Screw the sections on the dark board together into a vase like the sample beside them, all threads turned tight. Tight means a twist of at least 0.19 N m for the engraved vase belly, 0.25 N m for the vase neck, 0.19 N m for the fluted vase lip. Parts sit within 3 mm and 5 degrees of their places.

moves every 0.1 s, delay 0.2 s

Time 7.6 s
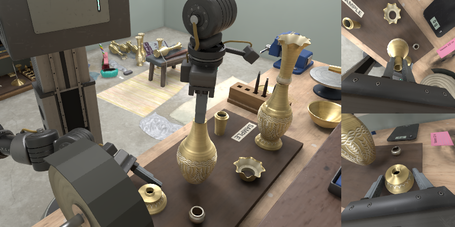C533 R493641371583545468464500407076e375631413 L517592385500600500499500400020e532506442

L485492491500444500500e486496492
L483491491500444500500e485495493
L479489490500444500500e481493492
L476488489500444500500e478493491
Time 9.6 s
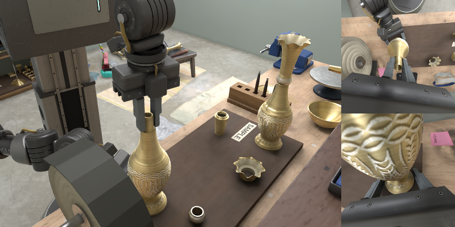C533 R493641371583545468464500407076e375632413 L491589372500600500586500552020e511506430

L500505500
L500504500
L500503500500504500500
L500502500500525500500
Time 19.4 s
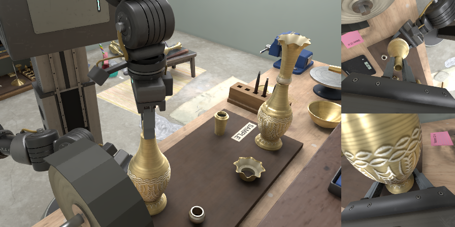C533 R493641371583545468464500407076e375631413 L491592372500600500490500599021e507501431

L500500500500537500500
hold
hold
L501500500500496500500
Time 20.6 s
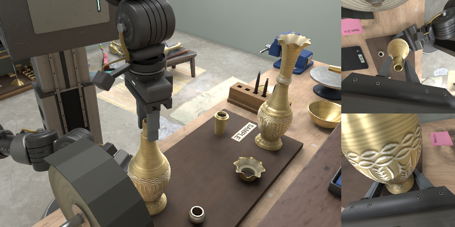C533 R493641371583545468464500407076e375631413 L491592372500600500446500584036e509504431

L500500501500437500500e500501499
L500500500500437500500e500500500
L500500500500437500500e500502499
L500500500500437500500e499501499
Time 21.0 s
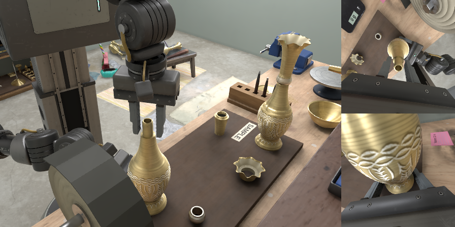C533 R493641371583545468464500407076e375631413 L491592372500600500401500510036e511508430

L500500500500437500500e499499500
L500500501500437500500e500500500
L500499501500436500500e500501499
L500500500500437500500e500500500
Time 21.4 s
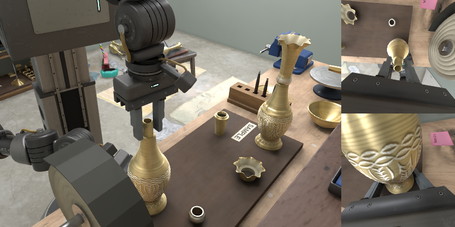C533 R493641371583545468464500407076e375631413 L491593372500600500430500429036e511508430

L500500500500437500500e499499500
L500500500500436500500e499499500
L500500500500436500500e500501500
L500500500500437500500e500500500
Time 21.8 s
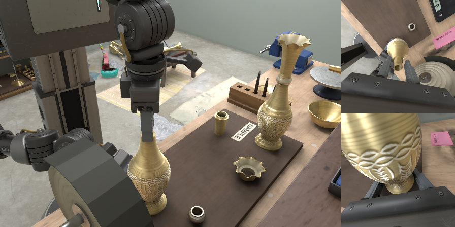C533 R493641371583545468464500407076e375631413 L491592372500600500512500401036e511508430

L500500501500437500500e500499500
L501499501500437500500e500499500
L501500500500436500500e500501500
L500500500500436500500e500501500
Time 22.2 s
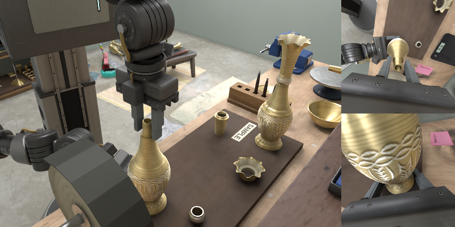C533 R493641371583546468464500407076e375631413 L491592372500600500585500447036e511508430

L500500500500437500500
L500500500500442500464e503507499
L500500500500463501500
L500500500500487500500
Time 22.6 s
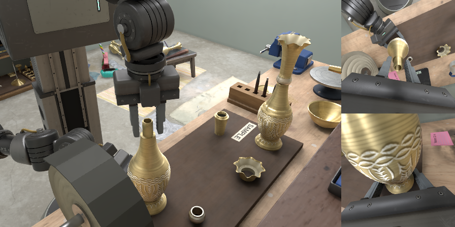C533 R493641371583546468464500407076e375631413 L491592372500600500591500542036e512510429

L500500501500499500500
hold
hold
hold
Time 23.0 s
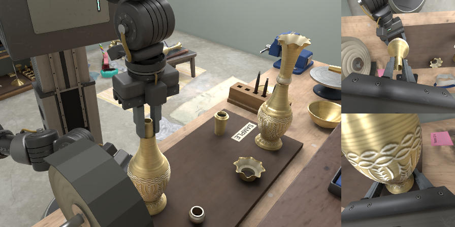C533 R493641371583545468464500407076e375631413 L491592372500600500585500552021e512510429

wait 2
L501500500500525500500
L501500500500550500500e495488503
L500500500500562500500
L500500500500562499500
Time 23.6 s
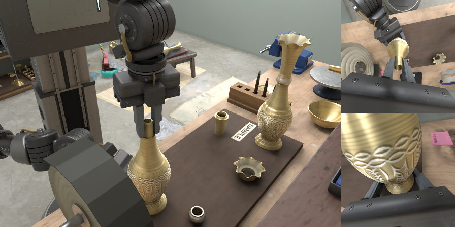C533 R493641371583546468464499407076e375631413 L491592372500600500598500521021e511508430

L500500500500562499500e491485503
L501500500500563500500
L501500500500563500500
L501500501500563500500e496495501
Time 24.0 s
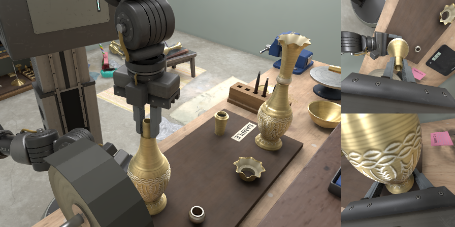C533 R493641371583546468464500407076e375631413 L491592372500600500585500447021e509504431

L501500500500563499500e499500500
L501500500500563500500
L501500500500563500500e499499500
L500500501500563500500e500501500
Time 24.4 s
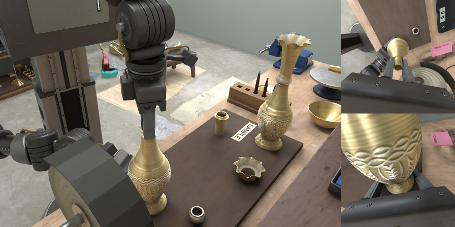C533 R493641371583546468464500407076e375631413 L491592372500600500512500401021e507501431

L500500500500562500500e500502499
L500500500500563500500e501501500
L500500500500564500500e500500500
L500500500500564500500e500501500
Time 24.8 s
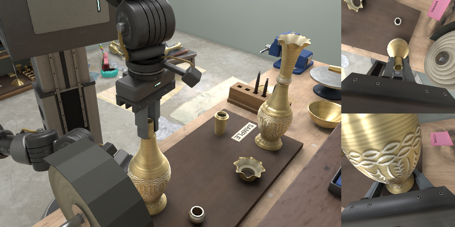C533 R493641371583545468464500407076e375632413 L491592372500600500431500428021e507501431

L500500500500562500500e500501500
L500500500500563500500e499499500
L500500500500563500500e499498500
L500500500500563500500e499499500
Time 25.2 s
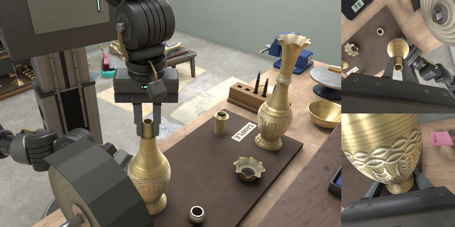C533 R493641371583545468464500407076e375632413 L491593372500600500402500520021e507501431

L500500500500563500500e499500500
L500500500500563500500e500501500
L500500500500562500500e500501499
L500500500500563500500e498498500
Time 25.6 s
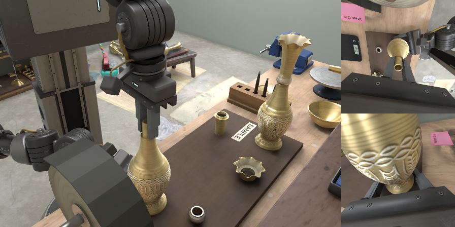C533 R493641371583545468464500407076e375632413 L491593372500600500444500583021e507501431

L500500500500563500500
L500500500500560500515
L500500500500538500500
L500500500500515499500
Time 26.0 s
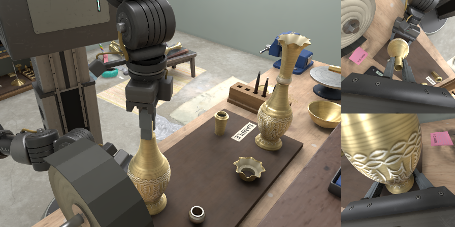C533 R493641371583545468464500407076e375631413 L491593372499600500538500592021e505498432

hold
L501500500500496500500
L501500500500475500500
L500500500500453500500
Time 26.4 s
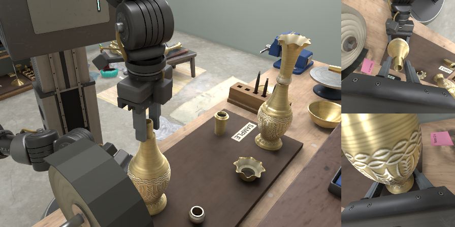C533 R493641371583545468464500407076e375631413 L491593372500600500549500587036e504498432

L500500500500440500500
L500500500500438500500
L500500501500437500500
L500500501500437500500
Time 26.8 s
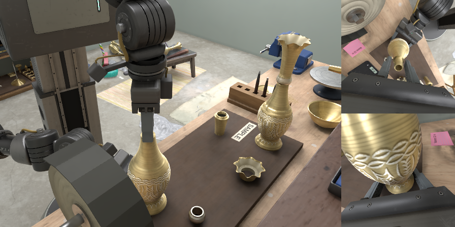C533 R493641371583545468464500407076e375631413 L491593372500600500487500599036e507501431

L500500500500437500500
L500501500500437500500e504510497
L500500500500438500500
L500499501500438499500e500502499
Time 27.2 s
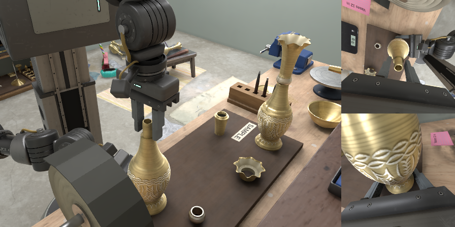C533 R493641371583546468464500407076e375631413 L491593372500600500415500552036e511507430

L500500501500437500500e499498500
L500500500500437500500e498498500
L500500500500438500500e499501499
L500500500500442500464e499501499
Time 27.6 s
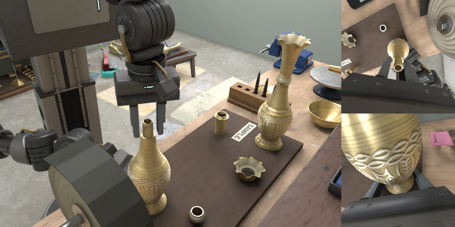C533 R493641371583546468464500407076e375631413 L491593372500600500405500467036e511508430

L500500500500462500500
L500500500500484500500
hold
hold
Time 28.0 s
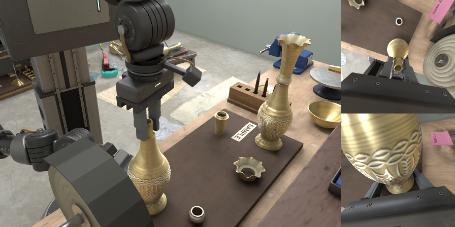C533 R493641371583546468464500407076e375632413 L491593372500600500446500416021e511509429

hold
L500500500500504500500
L500500500500523500500
L500500500500545500500
L500500500500557500500
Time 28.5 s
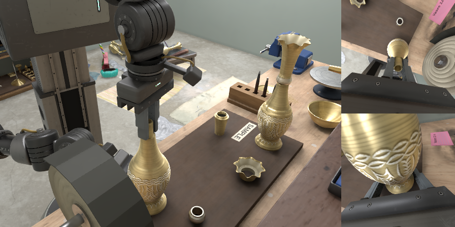C533 R493641371583546468464500407076e375632413 L491593372500600500445500416021e511509429

L500500500500558500500e491484504
L500500500500559500500
L501500500500558500500e493489503
L501500500500559500500e497495501
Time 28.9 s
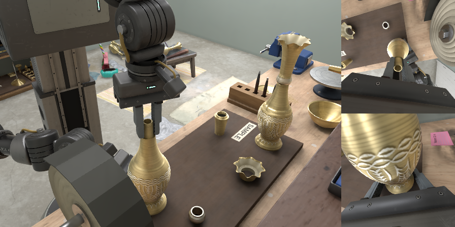C533 R493641371583546468464500407076e375632413 L491593372500600500402500482021e508502431

L501500500500558500500e499497501
L501500500500558500500e500499500
L500500501500558500500e501501500
L500500500500559500500e501501500
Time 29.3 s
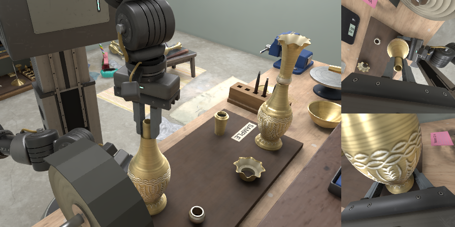C533 R493641371583546468464500407076e375631413 L491593372500600500415500552021e507501431

L500500500500556500500
L500500500500537500500e498497501
hold
hold
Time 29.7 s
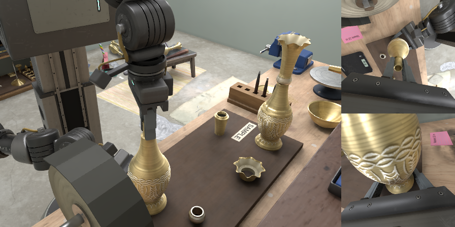C533 R493641372583546467463500407076e375631413 L491593372500600500478500598021e507501431

hold
L500500500500506500500e502502500
L500500500500511500500
L501500500500514500500e502502500
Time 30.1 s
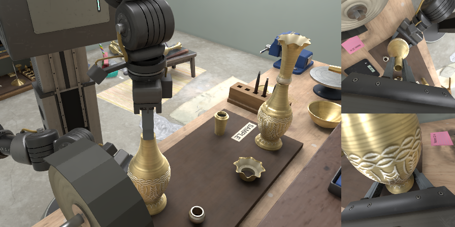C533 R493641371583546468464500407076e375631413 L491593372500600500491500600021e507501431

L500500500500513500500
L500500500500508500500
hold
L500500500500502500500
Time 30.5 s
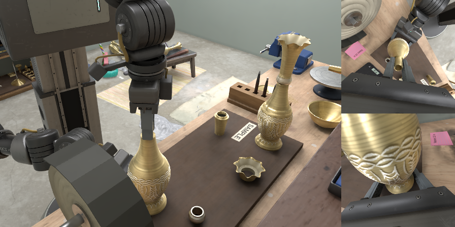C533 R493641371583545467463500407076e375632413 L491593372500600500507500600020e507501431

hold
hold
L500500500500501500516
hold
hold
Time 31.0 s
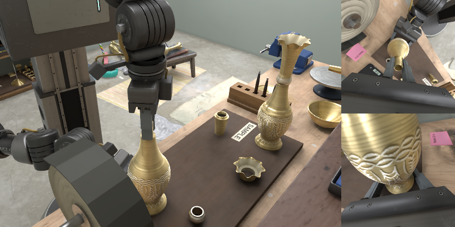C533 R493641371583545467463500407076e375632413 L491593372500600500510500600020e507501431

hold
L500495500
L500488500
L501479501500497499509
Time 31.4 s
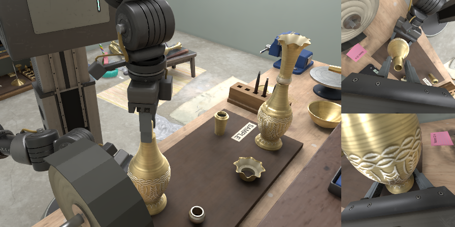C533 R493641371583545468464500407076e375632413 L491593372500600500510500599036e507501431

L504472503499491497500
L509475506498480492518
L515488510496467487500
L518501513492457484510
